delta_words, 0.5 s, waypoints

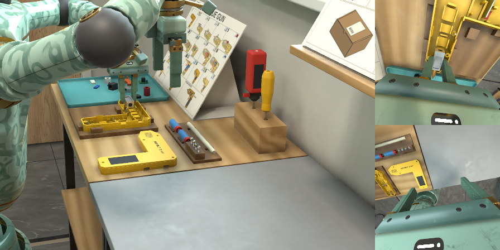R -37 355 1205, 0 100 1, 32 1 -95, 110. L -160 569 1676, 0 100 0, -95 0 -31, 22. Base. Camera 616, 1 36 93, 100 -2 0

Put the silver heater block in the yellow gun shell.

R right 0 L left 1 tipaway 0 open 15 B500500500
